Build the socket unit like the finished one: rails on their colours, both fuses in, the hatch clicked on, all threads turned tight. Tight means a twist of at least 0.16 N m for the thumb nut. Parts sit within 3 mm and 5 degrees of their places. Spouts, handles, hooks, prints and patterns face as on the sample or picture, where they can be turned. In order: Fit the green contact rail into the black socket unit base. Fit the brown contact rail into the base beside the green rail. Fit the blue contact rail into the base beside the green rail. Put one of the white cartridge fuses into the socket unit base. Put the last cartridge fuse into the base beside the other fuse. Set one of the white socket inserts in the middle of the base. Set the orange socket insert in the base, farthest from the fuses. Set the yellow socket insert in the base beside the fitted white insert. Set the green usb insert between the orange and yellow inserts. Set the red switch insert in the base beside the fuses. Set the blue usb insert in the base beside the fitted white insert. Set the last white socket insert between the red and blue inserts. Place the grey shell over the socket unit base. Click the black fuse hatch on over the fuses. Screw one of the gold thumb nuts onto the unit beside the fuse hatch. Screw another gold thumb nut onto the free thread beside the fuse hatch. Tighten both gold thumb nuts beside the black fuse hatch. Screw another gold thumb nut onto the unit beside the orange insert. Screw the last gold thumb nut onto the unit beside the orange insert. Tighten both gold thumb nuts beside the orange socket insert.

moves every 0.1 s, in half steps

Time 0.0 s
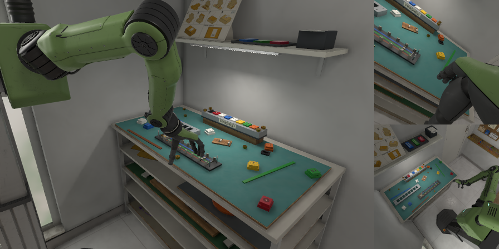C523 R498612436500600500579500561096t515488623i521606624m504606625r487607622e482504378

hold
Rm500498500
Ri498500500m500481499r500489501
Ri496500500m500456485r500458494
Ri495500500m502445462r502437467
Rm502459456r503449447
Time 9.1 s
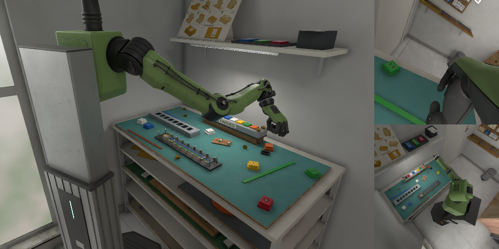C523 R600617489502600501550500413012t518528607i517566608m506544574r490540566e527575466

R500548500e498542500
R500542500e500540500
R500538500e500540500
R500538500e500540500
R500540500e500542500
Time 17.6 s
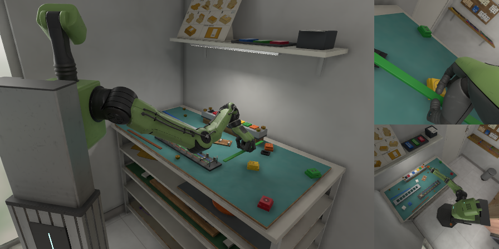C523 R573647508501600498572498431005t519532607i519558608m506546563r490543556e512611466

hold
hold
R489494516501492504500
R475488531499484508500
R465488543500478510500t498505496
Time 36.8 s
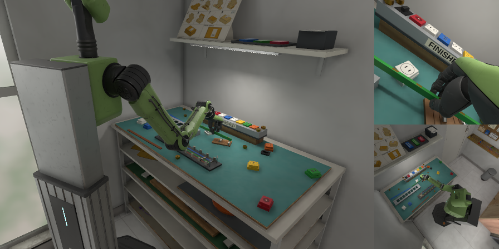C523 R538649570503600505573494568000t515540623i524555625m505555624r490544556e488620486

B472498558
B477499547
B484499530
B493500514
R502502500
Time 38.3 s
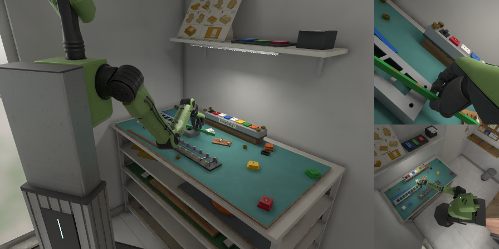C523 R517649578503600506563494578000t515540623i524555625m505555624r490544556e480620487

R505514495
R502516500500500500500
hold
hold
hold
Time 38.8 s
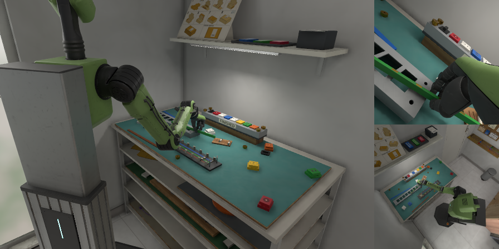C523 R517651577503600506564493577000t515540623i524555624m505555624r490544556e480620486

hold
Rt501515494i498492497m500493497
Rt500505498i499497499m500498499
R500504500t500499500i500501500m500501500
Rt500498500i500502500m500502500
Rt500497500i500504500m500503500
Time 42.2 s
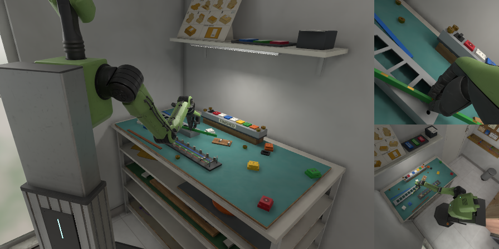C523 R510649584497600500558501581003t514536625i524553626m506555625r490540566e476617495

Ri499498498
Rt502511497i499496498m500494498r500500497
Rt502510497r500500497
hold
Rr500500497
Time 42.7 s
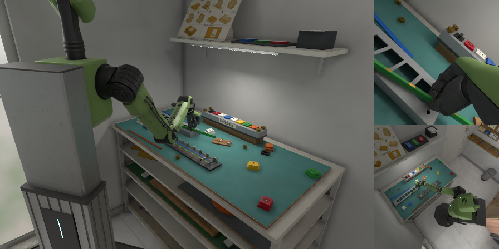C523 R510649584497600500558501581002t515538624i524555626m507554625r490541561e476617495

R500490500
R500476500t501510497m499495498r500501497
R500474500
hold
R500496500500500500500r500501498
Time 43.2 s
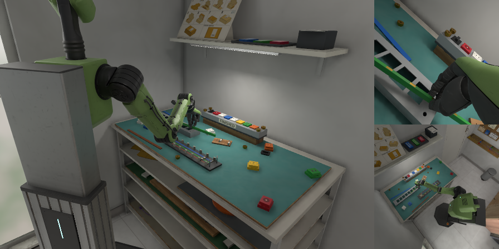C523 R510645584498600500558501581002t515538624i524555626m506554626r490542558e477616496

hold
hold
R498484500
R498468500
R500464502
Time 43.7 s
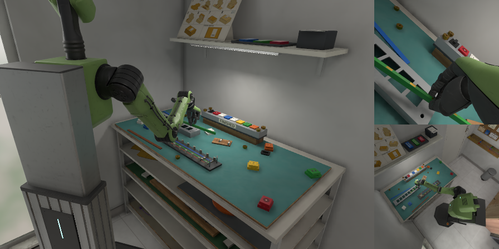C523 R510641584498600500558501581002t515538624i524555626m506554626r490542556e477616497

R500470500
R500482500500500500500
R500492500
hold
hold
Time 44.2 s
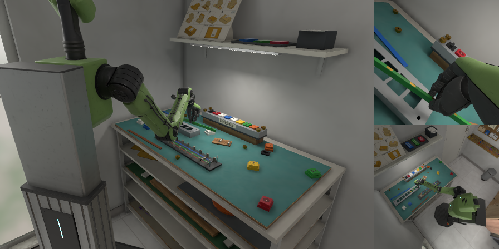C523 R510638584498600500558501581002t515538624i524555626m506554626r490542556e477615498

B499500501
B493500509
B481500525
R496498499 B468499543
B458498558
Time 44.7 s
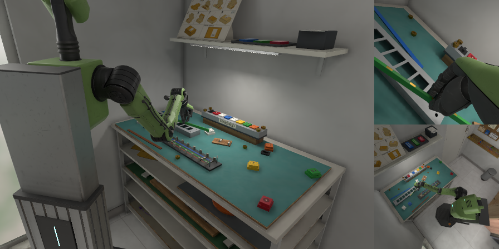C523 R495638584498600500551501586002t515538624i524555626m506554626r490542556e472615496

B452497565
R500496498 B451497566
B454497561
B461498551
R500502502 B471499537
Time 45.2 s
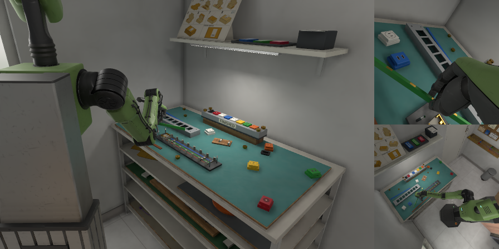C523 R458637577498600500530501595002t515538624i524555626m506554626r490542556e455615486

B484499520
R501504504
R503504506
hold
R500500498
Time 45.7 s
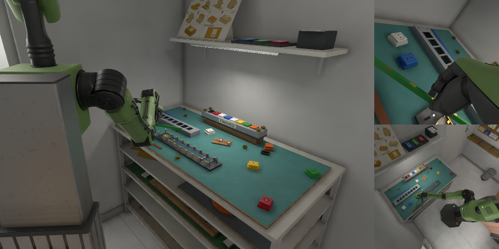C523 R455638577498600499529501596002t515538624i524555626m506554626r490542556e452615484

hold
Rt500510497i499496499r500501500
hold
hold
hold
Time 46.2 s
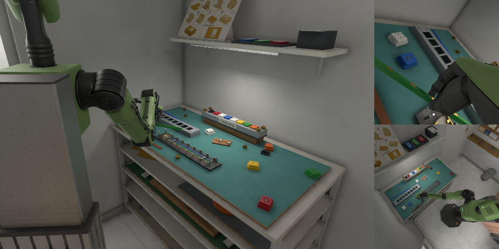C523 R455638576498600500529501596002t515538624i524555626m506554626r490543556e453615484

hold
R518496485502508500500
R537492467504516499500
R558496449504522499500
R568500437506526497500
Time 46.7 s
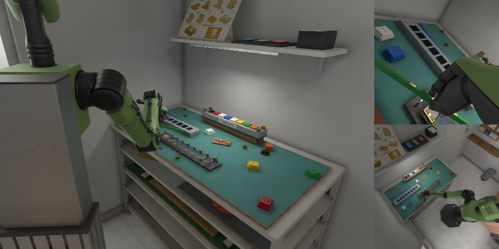C523 R464637568499600503541498591002t515538625i524555626m506554626r490543556e458618478

R573504432506528497500
R573506432503528495500
R575508431503528493500
R575508429505526493500
R575512429506524491500
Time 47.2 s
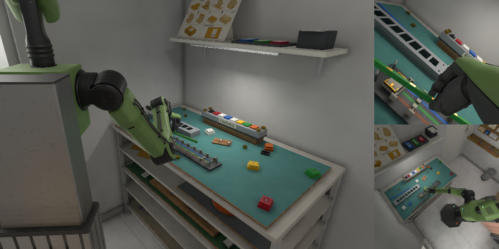C523 R484639549505600508562491578002t515538624i524555626m506554626r490543556e476621460

R573514432506520491500
R569518432504518489500
R564522437502514489500
R551524454499512494500
R533524470498510498500
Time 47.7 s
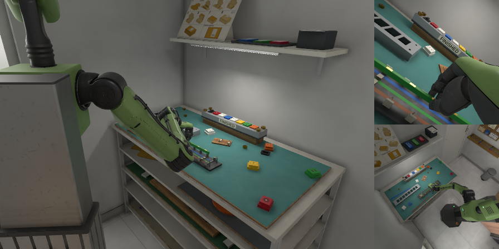C523 R501645533514599509572484567002t515538624i524555626m506554626r490543556e493615441

R516516485
hold
hold
hold
R505508503
R507518507502498502500
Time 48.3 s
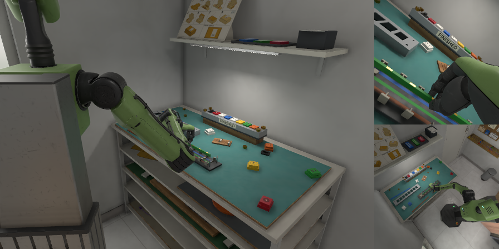C523 R502646532514599508573484567002t515538624i524555626m506554626r490543556e494614440

R503524506503498504500
R500526502
R500516500498500502500
R500508500
R500504500
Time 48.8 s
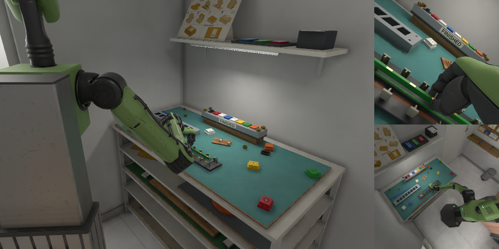C523 R503652533512599508573485567002t515538624i524555626m506554626r490543556e493615439

R500502498
R499502496
R497500496
R494500499
R494500501498500500500
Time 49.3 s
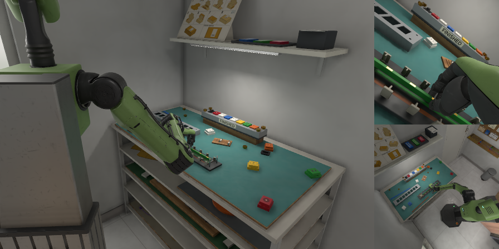C523 R503653533512599508573486567002t515538624i524555626m506554626r490543556e493615438

R494500501
hold
R498500498
R499500496
R499500496
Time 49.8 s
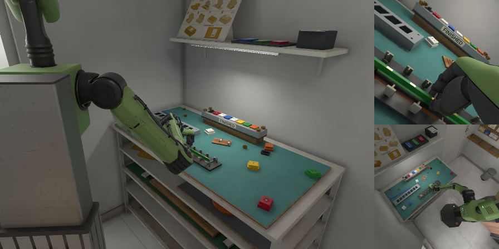C523 R502653532511599508573486567002t515538624i524555626m506554626r490543556e492616438

R498500498
R500500500
hold
R500500500502498500500
hold
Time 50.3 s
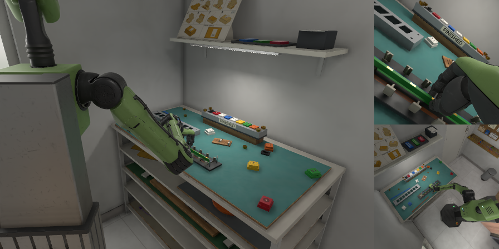C523 R502653532512599508572486568002t515538624i524555626m506554626r490543556e492615438

R500500500500502500500
R500502502498504502500
R498502502498502500500
R500500500500498500500
hold
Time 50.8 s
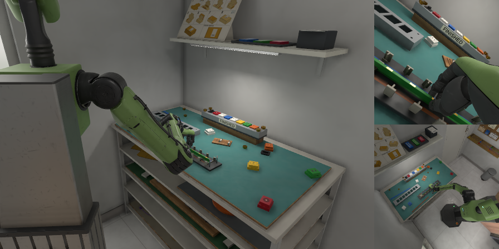C523 R502653532511599508573487567002t515538624i524555626m506554626r490543556e492616438

R500500500
R500502500
hold
R500502500
R500504500
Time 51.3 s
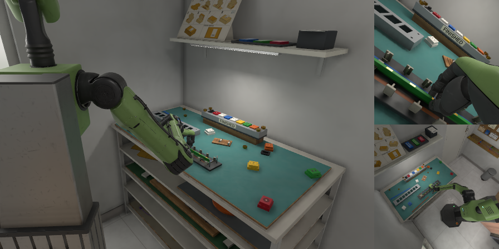C523 R502654532511599508573486567002t515538624i524555626m506554626r490543556e492616438

hold
hold
Rt500507498i500497499
Rt500502499i500499499m500498499
Rt500499500i500501500m500501500
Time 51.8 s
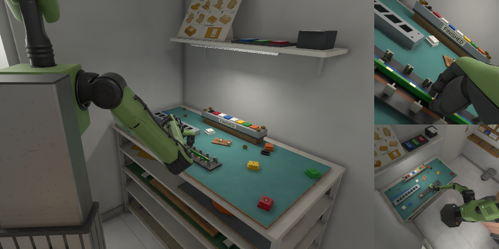C523 R502654532511599508573487567003t515537625i524555626m506554626r490543556e492616438

Rt500498500i499502500m500502500
Rt500497500i500503500m500504500
Rt500496500i500504500m500504500
Rt500497500i500505500m500505500r500498504
Ri500503500r500499505
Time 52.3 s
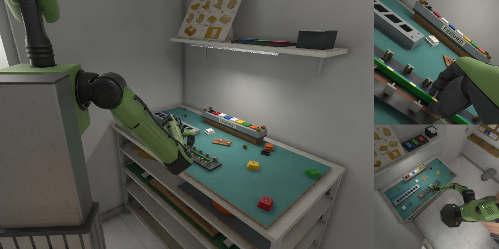C523 R502654532511599508573487567011t515533625i524559626m506559626r490543556e492616438

Rr500499505
Rr500499505
Rr500499505
Rr500499504
hold
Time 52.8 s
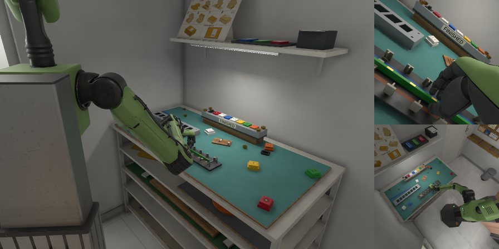C523 R502654532511599508573487567014t515533625i524561626m506561626r490541566e492616438

hold
R500486500500502498500
R500474500
R498470500501502496500
R498474500
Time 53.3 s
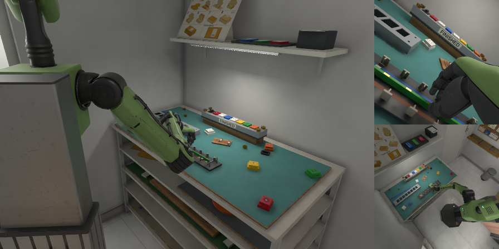C523 R502649532513599508573485566014t515532625i524561626m506561626r490540566e493615439

Ri500499500
R500496500
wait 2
Rt500499500i500503500m500499499
Rt500490502i499514502m499491492
Rt500474502i497529502m499482475
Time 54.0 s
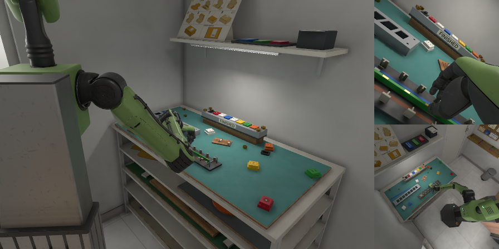C523 R502648532513599508573485566017t515530625i524565626m506559623r490540566e493614439

Rt500463499i494536499m500485462
Rt500466497i495531496m501494462
Ri494517495m501499478
Ri496507498m500499490
Rm500499495
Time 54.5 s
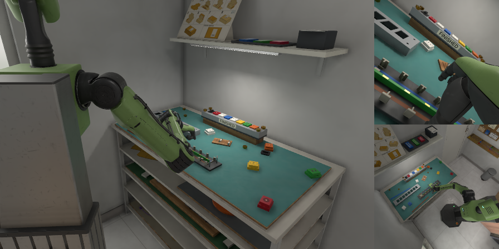C523 R502648532513599508573485566070t515489623i516605624m506543578r490540566e493614439

hold
Rm500501498
hold
Rt500504501i500496501
R500488500500500498500t500514501i500484501
R500474500499502496500t501516499i500483497
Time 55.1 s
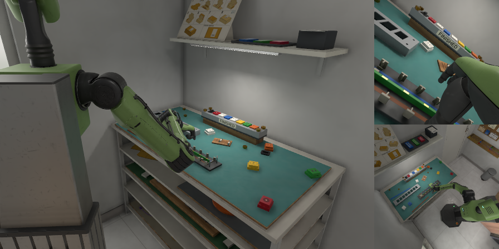C523 R502646532514599508573484566057t515497624i515595625m506544575r490540566e494614440

R498466500501502496500t500513496i500486493
R498466500t500510490i501487483
R498476500500502498500t501511484i501489486
R500490500t501510486i501490491
R500500500500500500500t501512492i501490498
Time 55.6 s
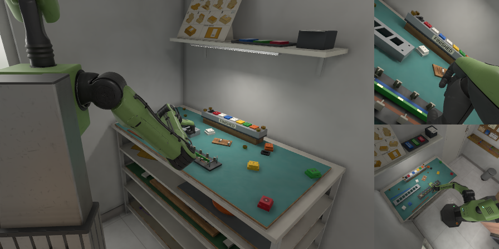C523 R502640532516598508574482565028t516516608i516574608m506544575r490540566e495613442

Rt501510497i501495500
Rt501510499i501495500
Rt500500499i500499500
Ri500497499m500500498r500500498
Rt500498500i500497500m501500500r500499500
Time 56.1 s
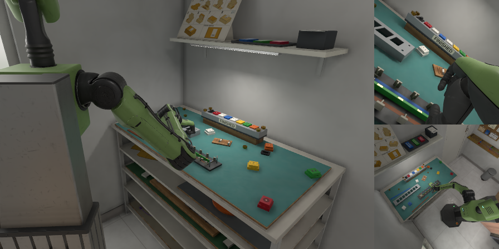C523 R502641532516598508574482565018t517523606i517568607m506544573r490540565e495613441

Rt500502500m500500501r500500501 B500500506
Rt500504501m500500501r500500501 B500500519
R498498500 B500500535
R496498503t500501499i500497499m500500499r500500499 B500500548
Rt500501500i500500501m500500499r499500500 B501500558
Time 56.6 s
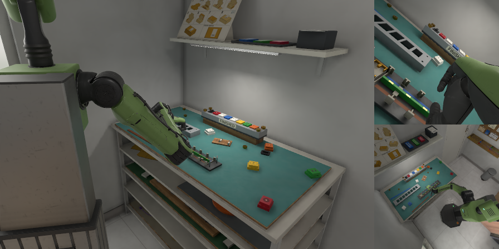C523 R487640544515598510566482573013t517526606i518565607m506544574r490540566e492613450

Rt500501499i500499499r499500500 B501500565
Rt501501500i500501500m500500501r500500501 B500500571
R498500500 B500500572
B501500570
B501500565
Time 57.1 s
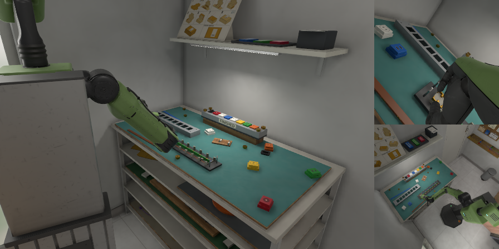C523 R449640562512598514544483588012t518528606i518566607m506543574r490540566e478613473

B501500559
B501500547
B501500535
R502500500 B501500521
hold
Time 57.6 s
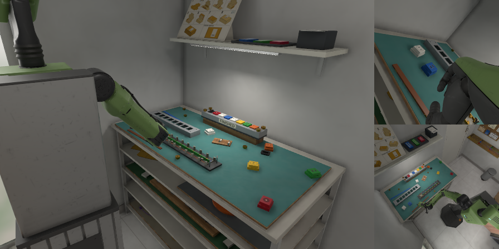C523 R428640568510598515531482593012t518528606i518566607m506543574r490540566e467613486

R504500499
R502500498
hold
hold
R504504501498508502500
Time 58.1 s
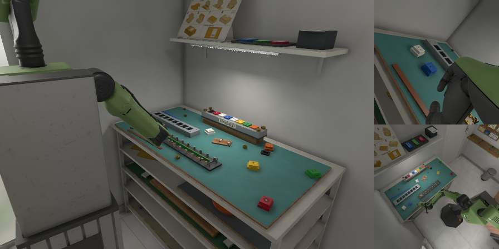C523 R428641568510598515532483593012t518528606i518566607m506543574r490540566e467613486

R511510502497516505500
R513516506493524507500
R518522507491528508500
R520528507491532508500
R523534506491532508500
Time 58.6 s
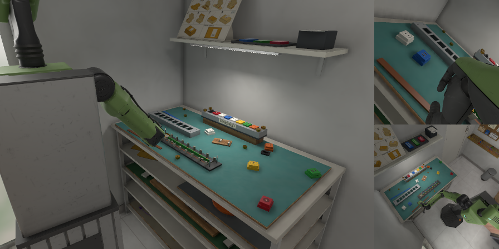C523 R432647569506600506556492583012t518528606i518566607m506543574r490540566e463614488

R525536506491532508500
R524538508493530505500
R520534507495524505500
R513526504494516503500
R506514501498508502500
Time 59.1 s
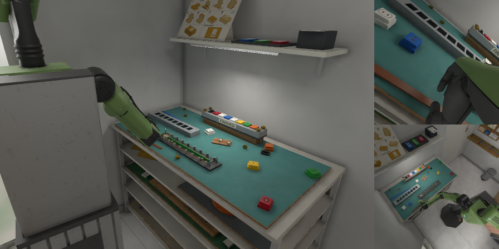C523 R437656570502600499573500569012t518528606i518566607m506543574r490540566e458616490

hold
R502500498500500500500
hold
R500502500
R500514500502500502500
R502530500505500505500
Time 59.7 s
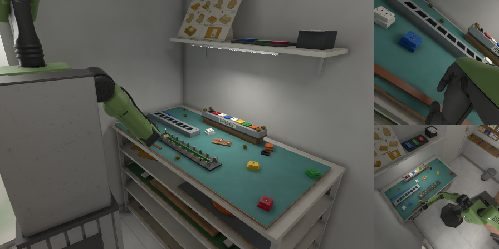C523 R437657570501600500573500568012t518528606i518566607m506543574r490540566e458616490

R502536500505498505500
R500532500505498505500
R500522498
hold
Rt500500501
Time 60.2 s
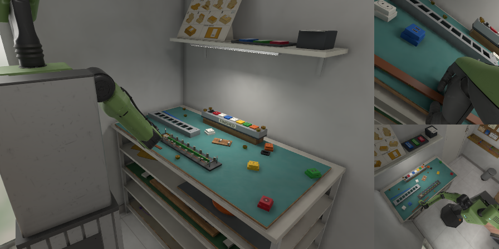C523 R438664570497600503572500569012t518528606i518566607m506543575r490540566e459617487

R500502500500500500500
Rt500504501i500497501
Rt500505500i500496500
R500502500i500495500
Ri501495500
Ri501495500
Rt500502500
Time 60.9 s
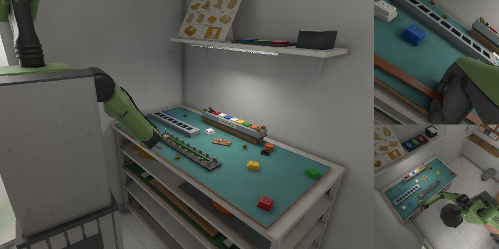C523 R438664570497600503572500569005t518532606i518560608m506543575r490540566e459617487

Rt500498500i499500500
Rt500501499i500497499m500500499r500500498
Rt501505497i501494497m500500497r500500497
Rt501507497i502493497
Ri501493497m500500497r500500497
Rt500508497i501491497m500500497r500500497
Rm500500497
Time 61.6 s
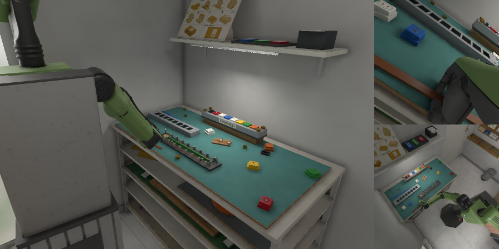C523 R438664570497600504572500569004t518533606i518560607m506544570r490540562e459617487

Rm500500497r500500497
Rm500500497
Ri502491495m500500497r500501497
R500492498e500490498
R500476498m500500497r500501498e500474498
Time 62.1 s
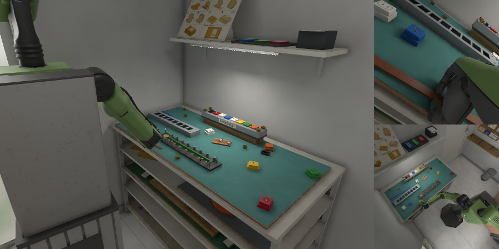C523 R438663570497600503572500569004t518533606i519559608m506544566r490541558e459616487

R500462500e500462500
R500458500e500458500
R500466500m500501499r500501499e500464500
R500482500e500482500
hold
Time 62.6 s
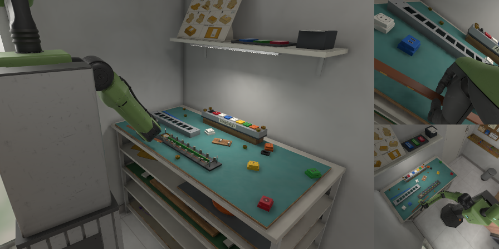C523 R438654570497600503572500569004t518533606i519559608m506544563r490542556e459607487

hold
hold
hold
R499478514502494498500
R498458533505488495500
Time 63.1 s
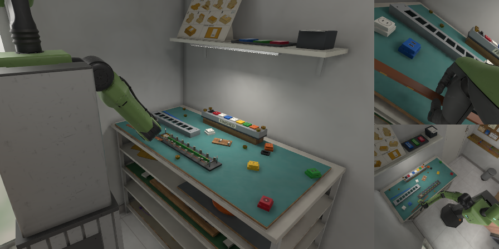C523 R437651573498600504570498571004t518533606i519559608m506545563r490542556e459607487

R497456560505482493500
R495464586503480493500
R494476603501478496500
R495490605504476497500
R498500600508476499500
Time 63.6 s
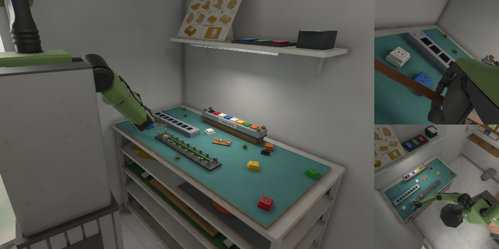C523 R436645597501600507554493584004t518533606i519559608m506545563r490542556e450602501

R498508592513476502500
R500516565513482502500
R501520538509490502500
R501514518507494503500
R501504504504498501500
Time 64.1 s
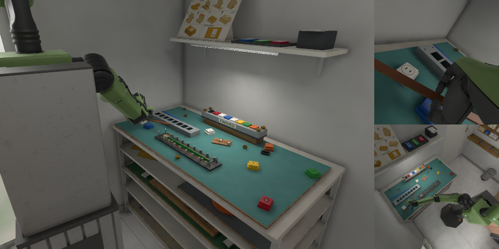C523 R436649611498599515544487589004t518533606i519559608m506545563r490542556e442597509

hold
hold
B500500499
B501500492
B503500477
